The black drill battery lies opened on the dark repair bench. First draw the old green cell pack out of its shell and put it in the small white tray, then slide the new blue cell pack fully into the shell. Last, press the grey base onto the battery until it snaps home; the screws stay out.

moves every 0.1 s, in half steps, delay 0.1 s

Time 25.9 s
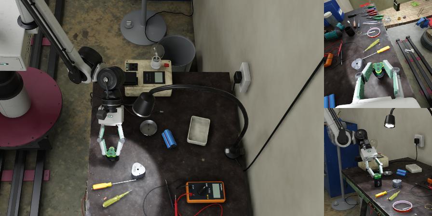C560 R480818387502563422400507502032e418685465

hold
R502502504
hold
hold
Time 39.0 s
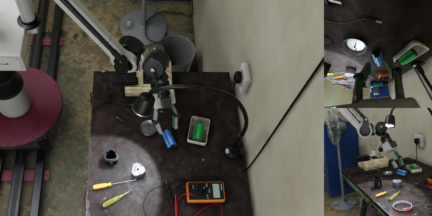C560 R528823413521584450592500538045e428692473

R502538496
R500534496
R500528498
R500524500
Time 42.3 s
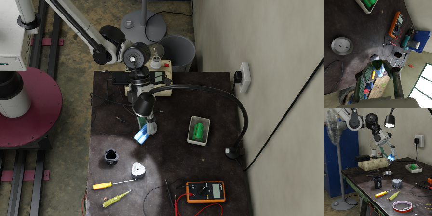C560 R509803402516574435551437441032e414677474

R458480479500564444500
R456482477501564442500
R456486477501562440500
R456488479499562439500
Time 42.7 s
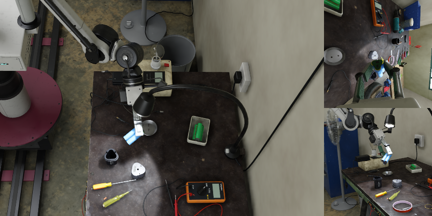C560 R502800398514569429500429430032e411675474

R456492479499560439500
R456494477497560439500
R456498477497558437500
R456500479497558437500
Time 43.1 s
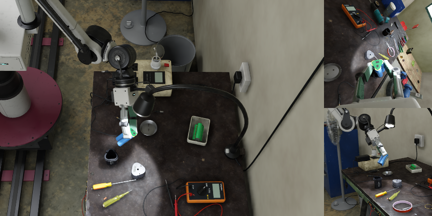C560 R496798395513565425460435436032e409674474

R458504479497556435500
R458506479498556433500
R456510477498554433500
R456512477498552433500
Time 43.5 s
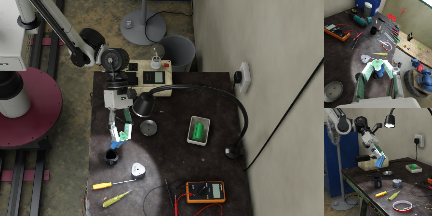C560 R488798391510560421419458458032e409674473

R460514479497548439500
R466516484496542447500
R475522489496530461500
R485528492499520476500
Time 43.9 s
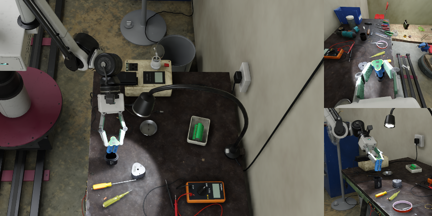C560 R482801387508556417402489483032e409675470

R493524495500510486500
hold
hold
hold
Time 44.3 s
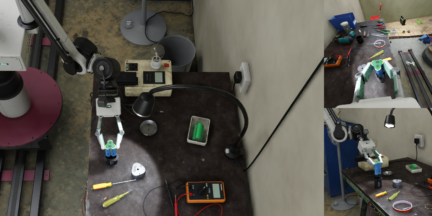C560 R480804386507554416400500491032e412678469

hold
R500502500
R500506502
R500510502500502500500
R500512502
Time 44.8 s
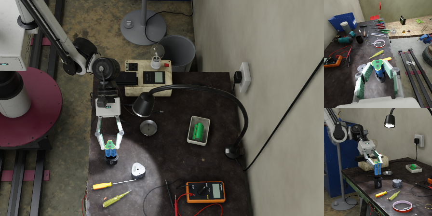C560 R480805386508554416400501492032e412678468

R500514500
R500514500
R500514500
R500514500
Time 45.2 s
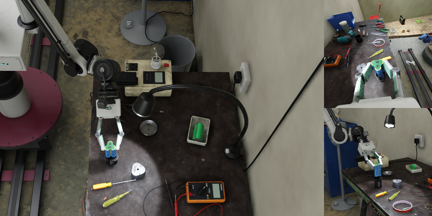C560 R480807386507554416400501492032e414680468

R500516500
R500516500
R500514500
R500512500
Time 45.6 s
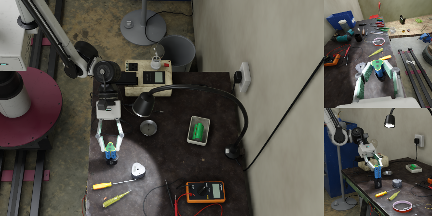C560 R480810386507554416400501492032e415682467

R500508502
R500506502
R500504504
hold
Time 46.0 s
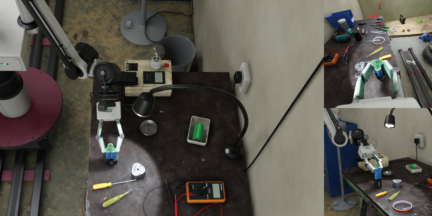C560 R480811386507554416400501492032e416683467

hold
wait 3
R500506500
R500510498
R500514498
